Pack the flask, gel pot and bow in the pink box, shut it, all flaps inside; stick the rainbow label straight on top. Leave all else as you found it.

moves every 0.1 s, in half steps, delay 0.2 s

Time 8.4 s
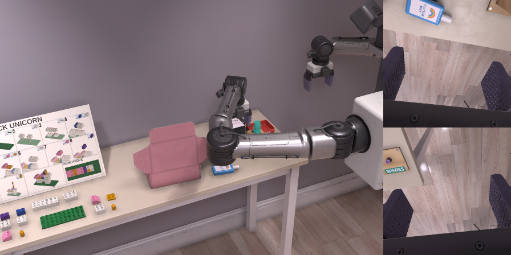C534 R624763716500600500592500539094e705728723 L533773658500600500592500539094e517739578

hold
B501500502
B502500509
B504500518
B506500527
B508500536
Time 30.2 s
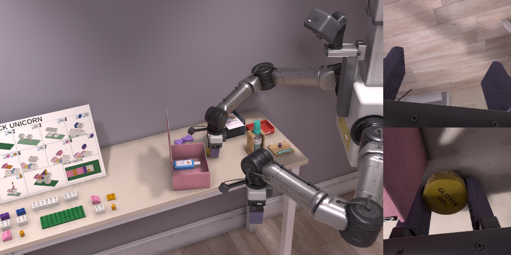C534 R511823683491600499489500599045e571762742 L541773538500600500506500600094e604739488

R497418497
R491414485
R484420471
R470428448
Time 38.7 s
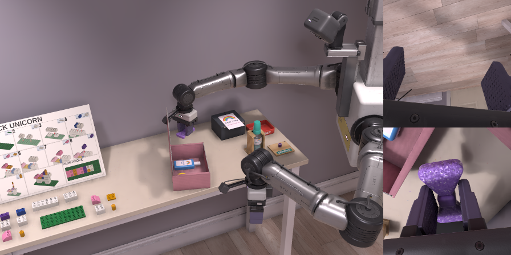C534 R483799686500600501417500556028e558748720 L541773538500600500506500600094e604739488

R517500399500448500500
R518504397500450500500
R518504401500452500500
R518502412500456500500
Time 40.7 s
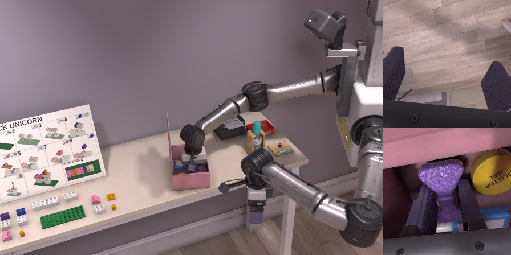C534 R491820645500600500401500489028e555760694 L541773538500600500506500600094e604739488

hold
hold
hold
hold
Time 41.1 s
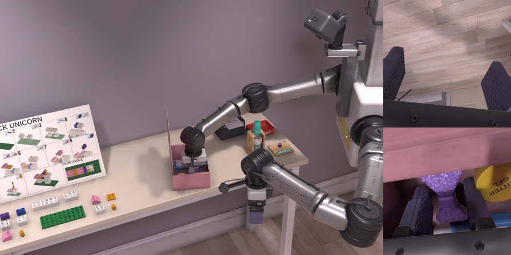C534 R491822645500600500401500488039e556761693 L541773538500600500506500600094e604739488

hold
R497476501 L487500516501504503460
R497452503 L470502535502508505460
R493430506e495458517 L452502551503510508460
R492420508500502500503e495448517 L441502562504512510460
R493414510497504501500 L435502570503516512461
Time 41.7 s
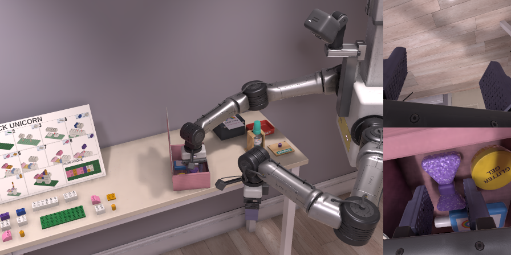C534 R491815645500600500401500488039e555759694 L536773543498600501510499599084e601739490

R493414512497506501500 L434504572503516512500
R489410521496510500500 L434504574505516513500
R485406530493516501500 L434502574505516513500
R483406540490520504500 L434502574504516515500
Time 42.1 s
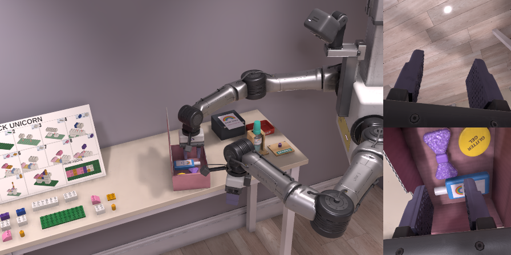C534 R489797648499600499400499492042e554748698 L523774558490599505521498598048e587740498

R479410550488526503500 L435504575504516515500e444498550
R474420561485532504500 L435504575503516512500
R469428567482536506500 L434500574503516512500
R464440578480540507500e511472550 L434502574505516513500
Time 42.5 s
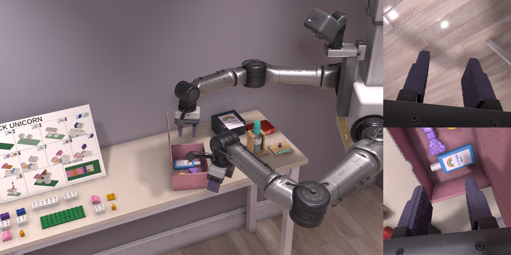C534 R485777657496600491400497509042e554739706 L508775574481598510533497594041e574741509

R462452584479544508500 L434504574505516513500
R461476590477548508500 L435504575505514513500
R460500589477548508500 L436502573503514512500
R464532578480542507500 L440502568503514512500
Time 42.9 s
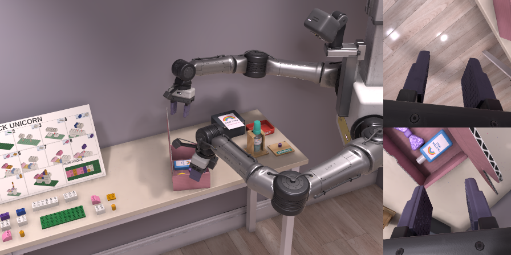C534 R477765674486597479409495540042e557734716 L494775590474595516544498590041e563742522

R471554564484534506500 L445502562503514512500
R480552546490524504500 L456502547502512510500
R487536529492516503500 L470500530502508505500
R492518514 L483500514
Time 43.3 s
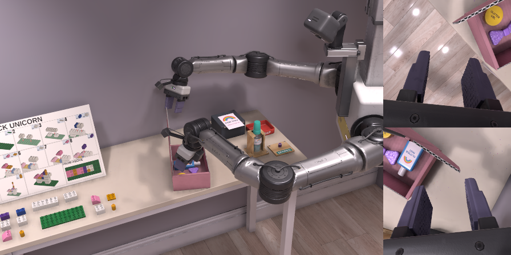C534 R470772690474592472424499565042e560740725 L481776604468592521553500585041e555743536

L496500505501500503500
R500500500500500500500
L501500498
hold
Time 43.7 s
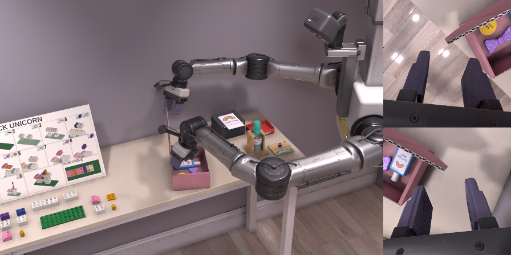C534 R469775693472591471427500569042e560743727 L479776608466591523555500583041e553744541

hold
R494514482 L490516513
R488530467 L481532529500500500492
R485536454 L475536544e482510551
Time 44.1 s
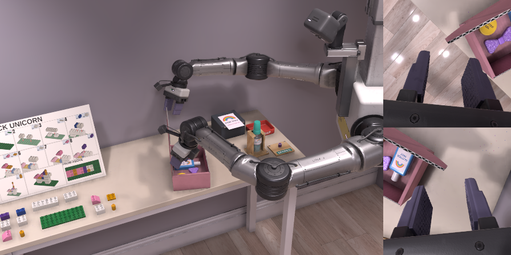C534 R469776693472591471428500569042e560743727 L478776608466591523555500583041e553744541

R484532456500502500492 L475528544502498501500e482504551
R492520468500508500500 L490518528503490503500
R506506485500518500500e506496516 L508508508503480508500
R520500498500526500500e513492540 L523502503506472511492
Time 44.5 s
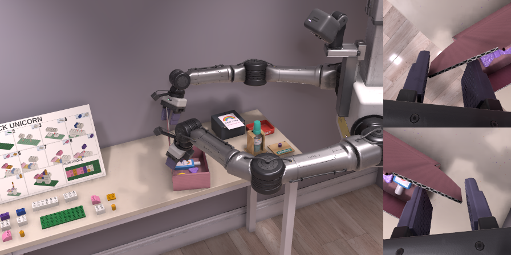C534 R466783684472591471428500570042e558746719 L473783616466591523554500584039e550746550

R526500500500532500500e516500544 L528504505507466514500
R528500495500534500492e516500539 L530506511505466513492
R529500488500536500500 L529506514505466513500
R529500484498536499492 L525506522505464513492
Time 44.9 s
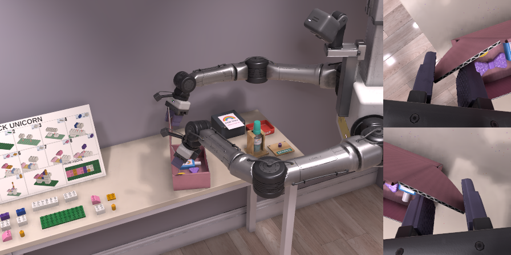C534 R470783683466591478444499583032e560745725 L478783617453587517535500594025e551746546

R526500479498536499500 L523504527503464514500
R520500478500536500492 L519504528503464514494
R518498473500536500500 L515504530502466516500
R514498473498534499494 L509504530500466515500
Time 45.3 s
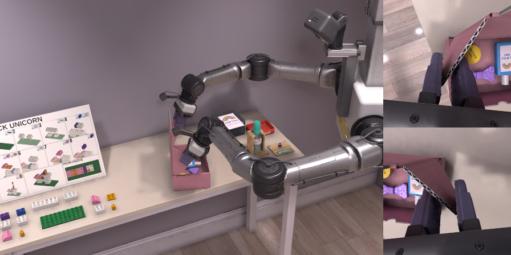C534 R475783680461591488468499595019e562745730 L483784621442581505509500600012e551748547

R510500472498532499494 L506502533499468513496
R505500478500524500496 L502500527498476510500
R502500486500516500500 L500500515499484506497
R501498494500510500497 L499500506500490504500
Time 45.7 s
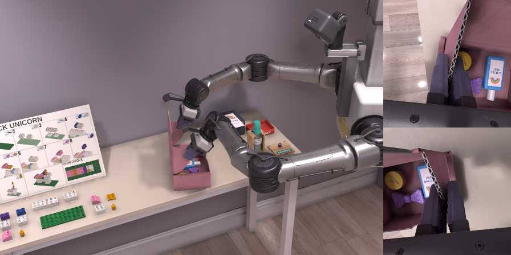C534 R478783674460591497492500600004e560744728 L485785628434575490486500599004e549750556

hold
R500500500500500500500
hold
hold
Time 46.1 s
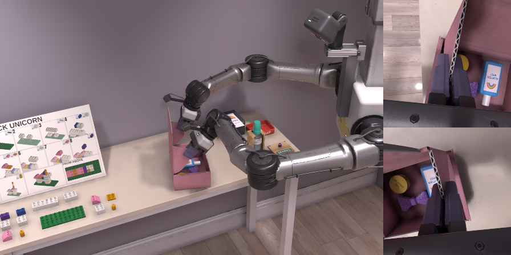C534 R478783673459591499498500600002e560744726 L485785629433573486480500598002e548750561

L500500500
R506502501499500506500 L504504500499500508500
R513508501498500514500 L510510502497500516500
R518514503498500525500e519506543 L516516503496500524500
R523518503497500532500e523514547 L521520502496500531500e502514494
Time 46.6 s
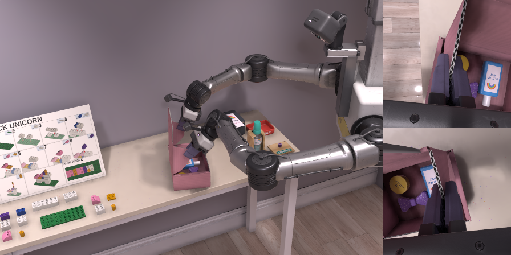C534 R479783673456590499498500600002e560744727 L485785629431571486480499598002e548751560

R524520504497500533500e525524548 L523522503496500535500e503514497
R523522503497500533500e526530541 L521526502496500535500
R523526503497498533500e526536537 L519528502494502534500
R521526502498496534500e525538533 L517528501494502534500
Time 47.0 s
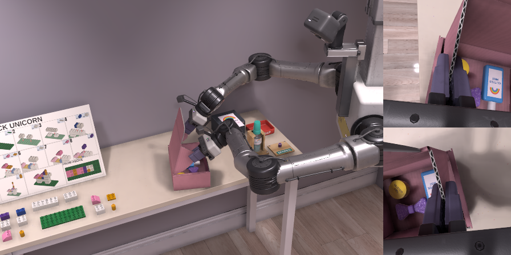C534 R484787673436577497497502600002e565747736 L490790630416552485480497598002e549754559

R518526503499494532500e523536527 L516528498495504533500
R514522504501492529500 L512526497492506529500
R509518504501494522500 L510520498492508523500
R507512503503496514500 L507514499496506514500
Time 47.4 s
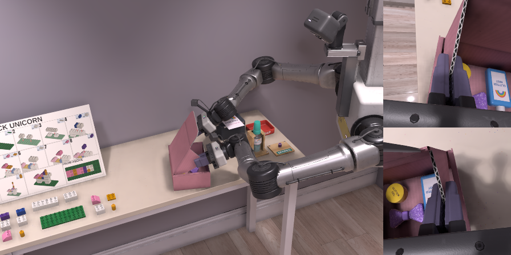C534 R488793674419558493493503600003e570755744 L493795630405529485484497599002e550759559

R504506502501498507500 L503508499499502506500
L500504500499500502500
L500502500
hold
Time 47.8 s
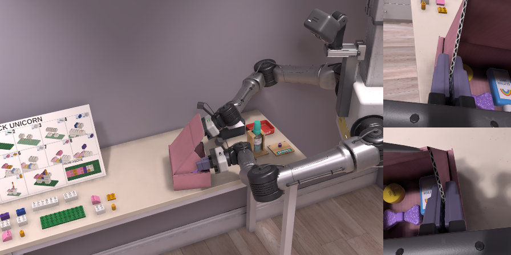C534 R489795675414549491490501600002e573760747 L494797630403519488487499599002e550762559

R498500499501500498520
hold
R500500500
hold
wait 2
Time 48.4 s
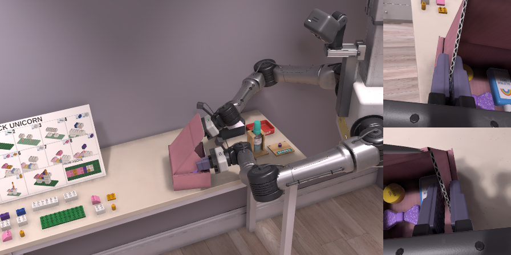C534 R489795675414550491490501600015e573760746 L494797630403519488487499599002e550762559

R504498502
R521488502
R540476504503498499500
R553454503510486496500
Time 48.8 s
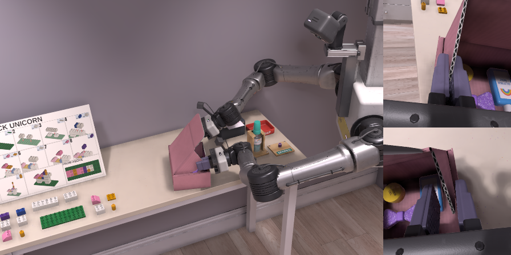C534 R490794675414550491490501600022e573760747 L494797630403519488487499599002e550762559

R558436503520474489500e519430541
R554424501527464483500e518408538
R546420498532456481540e513404525
R529422488535452480540e506406507
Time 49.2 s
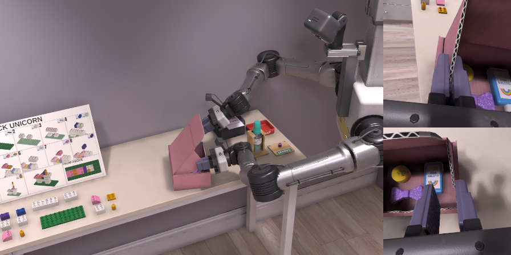C534 R501783676418556486477492597022e577752753 L494797630403519488487500599002e550762559

R509426480535452480540e494412489
R485430470535454480540
R466434464535454480540
R451436457535454480539
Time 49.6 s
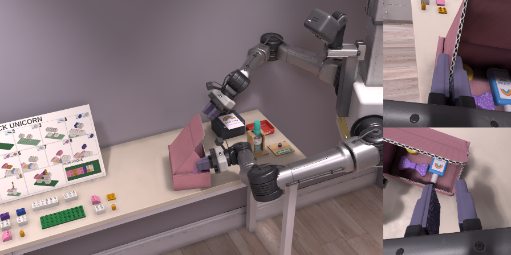C534 R505767673434571476444475579026e578733755 L494797630403519488487500599002e550762559

R446440453535454480500
R449456452535454480500
R455474453534452482500
R462502456534454482500
